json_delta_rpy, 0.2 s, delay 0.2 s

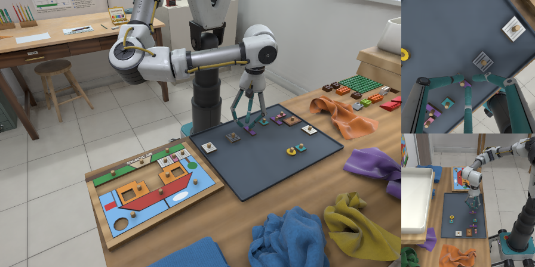R 416 -95 775, -1 0 -100, -98 -20 1, 21, tips 0 -17 199, 15 9 199, -15 9 199. Base. Camera 912 -582 1288, -66 39 -64, 52 86 -1

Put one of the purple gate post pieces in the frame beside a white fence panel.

{"arm": {"position": {"x": 0.4, "y": 0.5, "z": -0.5}}}
